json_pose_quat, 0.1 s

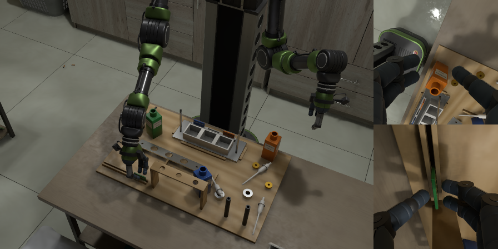R 706 -9 53, 0 21 -98, -100 -1 0, 15, tips 0 -17 146, 12 16 146, -12 16 147. L 329 503 254, -13 -5 -99, 94 31 -14, 40, tips 0 29 145, 12 -28 147, -12 -28 147. Base. Camera 1435 557 1298, -61 -31 -73, -46 89 1
{"right": {"position": [0.706, -0.009, 0.053], "rotation": [0.075, -0.707, 0.700, 0.075], "gripper": 0.015, "thumb": [0.000, -0.017, 0.146], "index": [0.012, 0.016, 0.146], "middle": [-0.012, 0.016, 0.147]}, "left": {"position": [0.329, 0.503, 0.254], "rotation": [0.040, -0.585, -0.808, 0.057], "gripper": 0.040, "thumb": [0.000, 0.029, 0.145], "index": [0.012, -0.028, 0.147], "middle": [-0.012, -0.028, 0.147]}, "base": [0.000, 0.000, 0.000]}

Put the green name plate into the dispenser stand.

{"right": {"position": [0.706, -0.010, 0.048], "rotation": [0.074, -0.707, 0.700, 0.075], "gripper": 0.016, "thumb": [0.000, -0.016, 0.146]}, "left": {"thumb": [0.000, 0.029, 0.146]}}
